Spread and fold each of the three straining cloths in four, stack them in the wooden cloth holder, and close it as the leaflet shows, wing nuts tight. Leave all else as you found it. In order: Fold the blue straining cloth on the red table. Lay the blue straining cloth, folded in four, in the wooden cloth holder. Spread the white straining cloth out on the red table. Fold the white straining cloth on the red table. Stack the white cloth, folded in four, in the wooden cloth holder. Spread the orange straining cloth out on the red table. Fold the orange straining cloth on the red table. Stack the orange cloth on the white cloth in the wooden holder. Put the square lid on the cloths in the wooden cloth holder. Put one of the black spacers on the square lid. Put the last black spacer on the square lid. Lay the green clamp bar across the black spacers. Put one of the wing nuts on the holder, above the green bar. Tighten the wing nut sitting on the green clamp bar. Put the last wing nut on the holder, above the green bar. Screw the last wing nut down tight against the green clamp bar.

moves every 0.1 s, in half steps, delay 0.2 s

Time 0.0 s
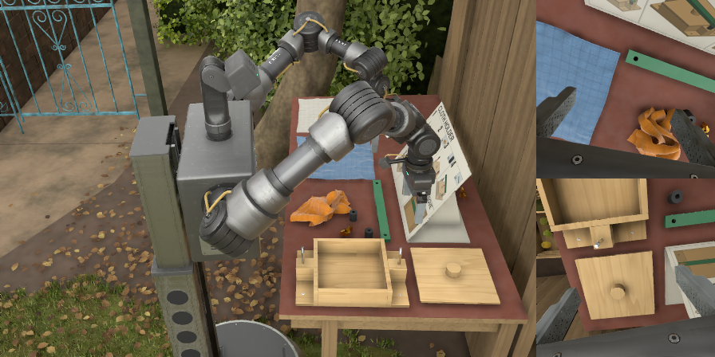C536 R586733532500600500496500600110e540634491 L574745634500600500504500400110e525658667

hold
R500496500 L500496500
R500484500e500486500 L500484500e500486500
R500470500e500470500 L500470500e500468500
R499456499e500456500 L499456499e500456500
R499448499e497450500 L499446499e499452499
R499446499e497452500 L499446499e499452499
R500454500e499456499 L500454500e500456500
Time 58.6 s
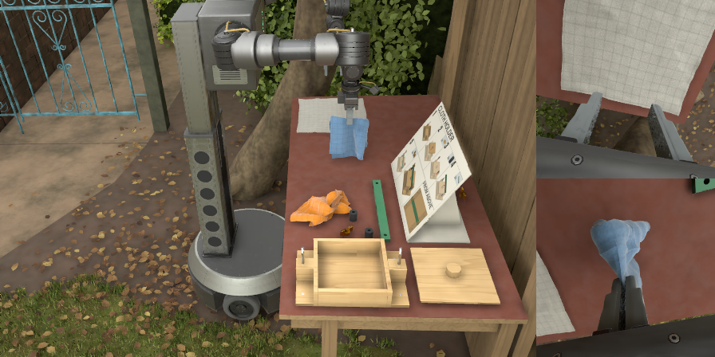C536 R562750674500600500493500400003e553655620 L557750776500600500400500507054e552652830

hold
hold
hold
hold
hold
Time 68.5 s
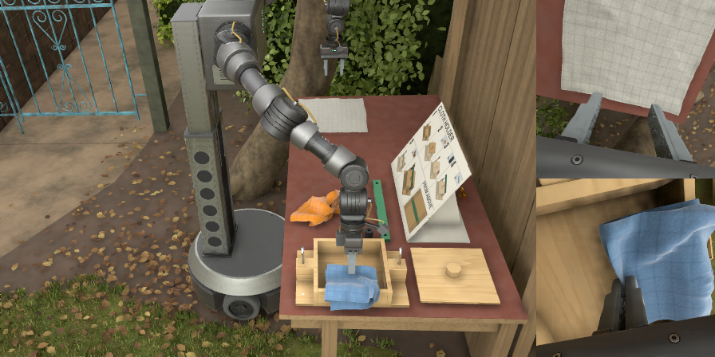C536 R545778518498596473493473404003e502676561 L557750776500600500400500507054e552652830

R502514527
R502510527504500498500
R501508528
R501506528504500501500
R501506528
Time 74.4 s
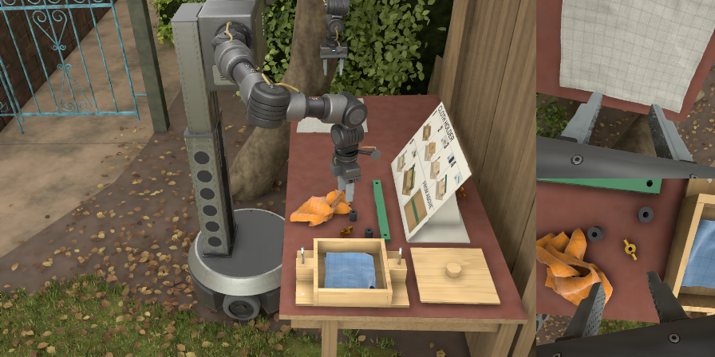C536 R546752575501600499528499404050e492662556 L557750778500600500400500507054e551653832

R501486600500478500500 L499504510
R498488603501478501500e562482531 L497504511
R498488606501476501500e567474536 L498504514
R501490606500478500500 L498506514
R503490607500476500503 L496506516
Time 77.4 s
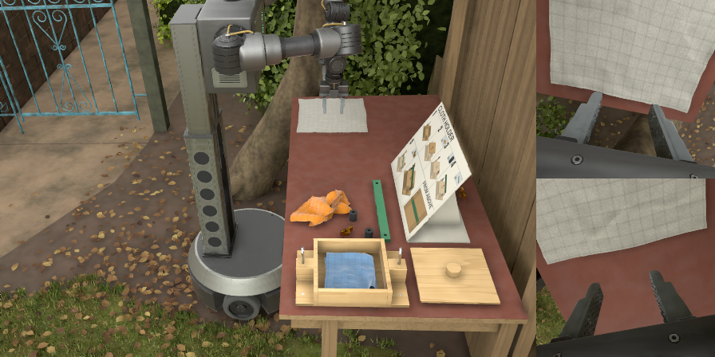C536 R551761716499600501600501491056e555664667 L556759783500600501400500508054e546660838

hold
L500510517497500500500
L500510511
L497512506
R507504515 L499512504
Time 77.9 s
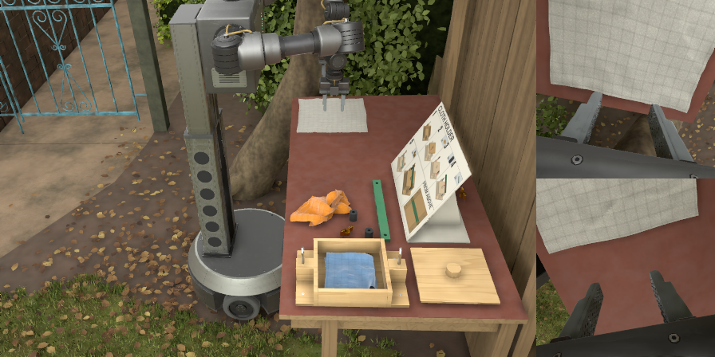C536 R551758714500600501599501490056e556661664 L556759783501600501400501508054e547660838

L510510515 B500500500
L516510512
R512506511 L516510504
L510512487
R512506514 L510510515 B500500500
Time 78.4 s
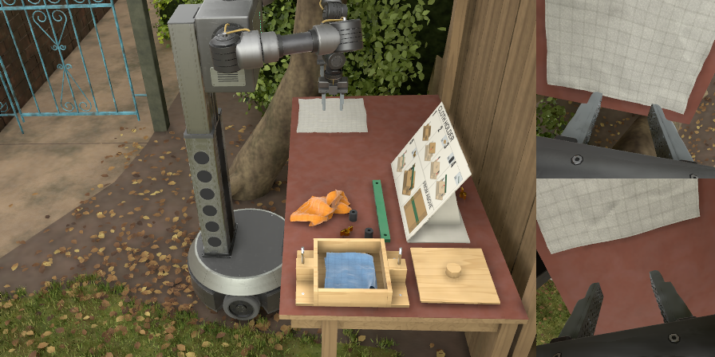C536 R551757715500600501599500490056e556661663 L554759782501600501400501507054e548660836

hold
hold
hold
hold
L507510510
L506510503
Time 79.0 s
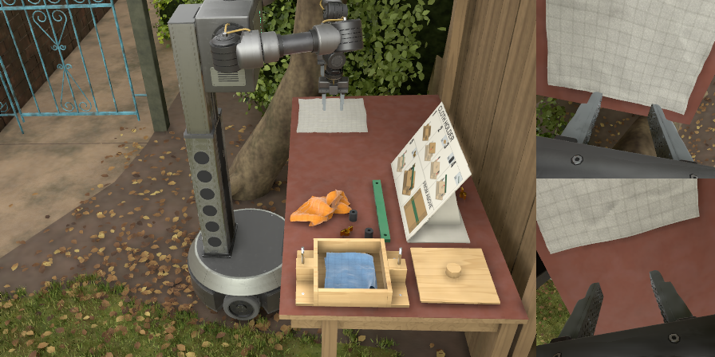C536 R551757715500600501600500490056e556661663 L554759782501600501400501508054e548660836

L506512497
L507512496
hold
B498500500
hold
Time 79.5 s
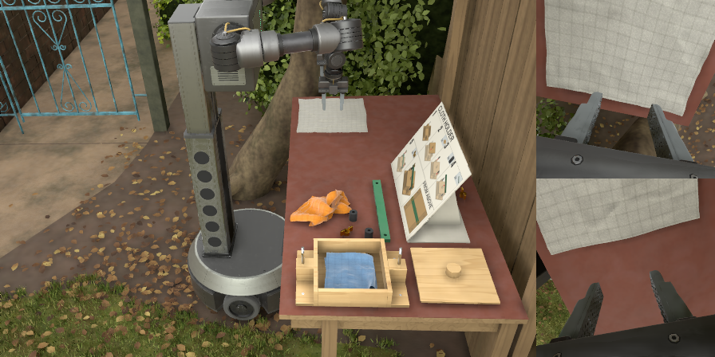C536 R551757715500600500600500490056e556661663 L554759781501600501400501508054e549660835

hold
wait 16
L506508503
L504508496
L503508491
L501508487
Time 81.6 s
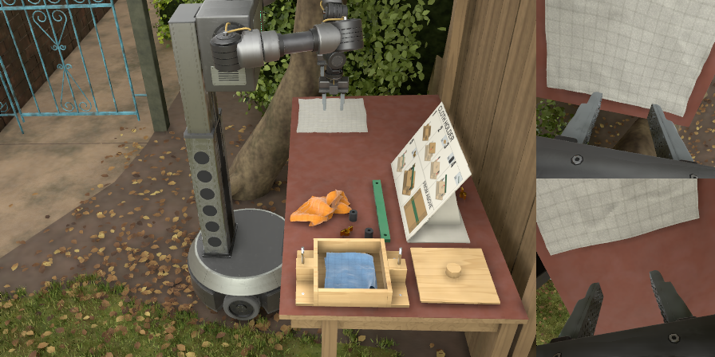C536 R551758715500600500600500490056e556661663 L554759781501600500400501508054e549660834

hold
hold
hold
hold
hold
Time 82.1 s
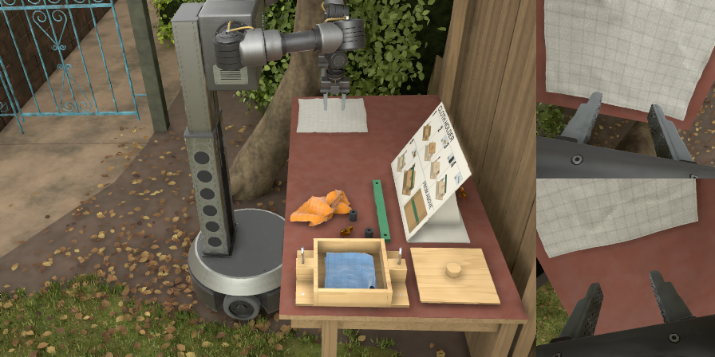C536 R552758716499600500599501490056e556661663 L555760779500600500400500508054e551660832

R500500503 L500500492
R500500506500498500500 L500500483
R499502510501496499500 L499502475
R499506513501496499500 L499502472500498500500
R499508516 L501504476
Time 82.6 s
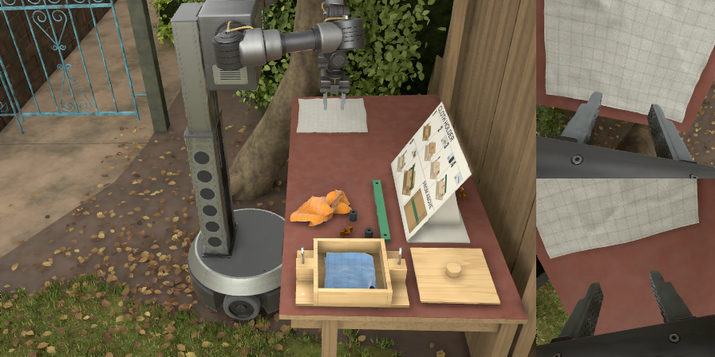C536 R552758717499600500600501491056e556661663 L554760777500600500400500508054e552661831

R498510517500498500500 L500506486
R498522520 L500518494
R499536521 L499530499
R499552524 L500546500
R499562524 L500560500
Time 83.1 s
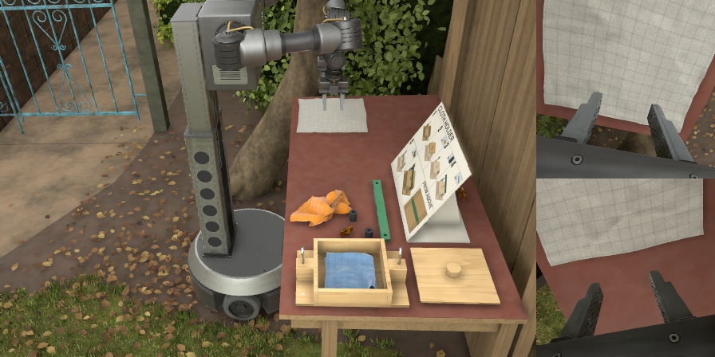C536 R551762722500600500600500493056e555663668 L554763773500600500400500507054e555662826

R501568523e486568523 L500566500
R499568518e485574516 L500566500
R499560513e486564509 L500558500
R500550506e487556505 L500548500
R500538503e490542502 L500538500
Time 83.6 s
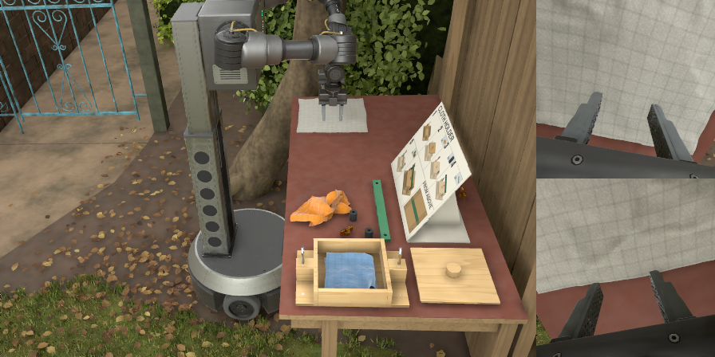C536 R551778727500600500600500493056e552678674 L554779773500600500400500507054e555674824

R500532500 L500530500
R499528499 L497526500
R499522499 L500522500
R499516501 L500516500e503506491
R500510500e496516499 L500510500
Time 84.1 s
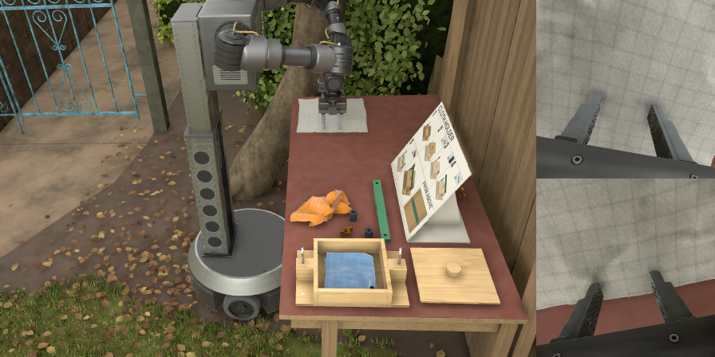C536 R551788728500600500600500493056e549688675 L554788773500600500400500507054e555681823

Re497512497
hold
hold
hold
R500502500500500500490 L500502500500500500490
hold
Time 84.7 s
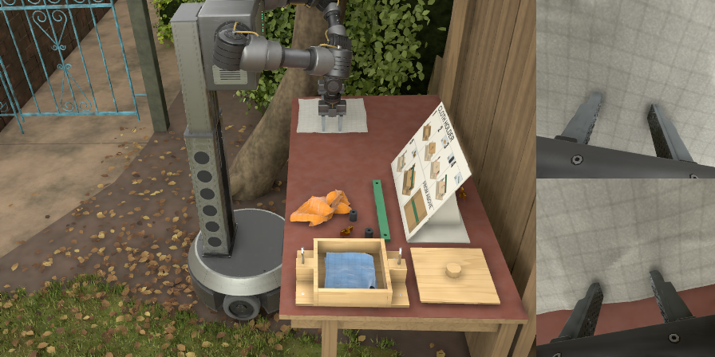C536 R551789728500600500600500493056e549690675 L554789773500600500400500507054e555682822

hold
R501502499500500500497 L500504500
hold
hold
hold
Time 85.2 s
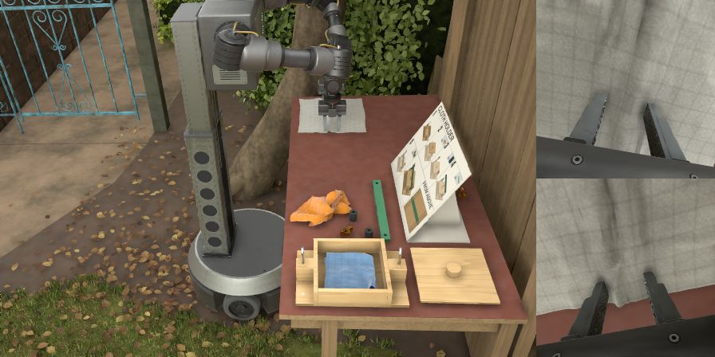C536 R551789728500600500600500493043e549691675 L554789773500600500400500507044e555682822

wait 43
R500502500500500500490 L500504500500500500490
hold
hold
hold
L500504500500500500497
hold
hold
